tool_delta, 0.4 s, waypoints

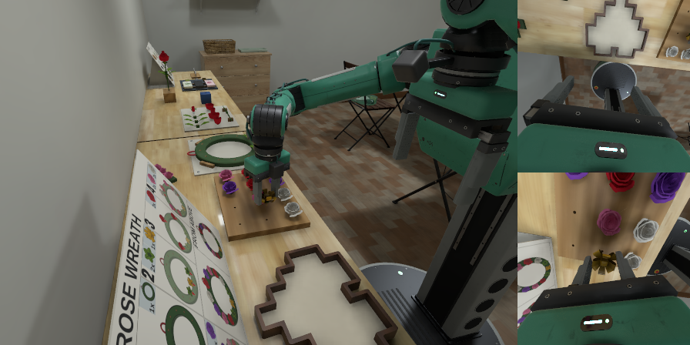R 24 432 610, -1 100 0, 79 0 61, 45. L 237 194 338, 0 100 0, -22 0 98, 110. Camera 520, 0 51 86, 100 -1 0

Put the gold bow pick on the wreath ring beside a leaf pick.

R578547470500500500495 L500501500500500500500
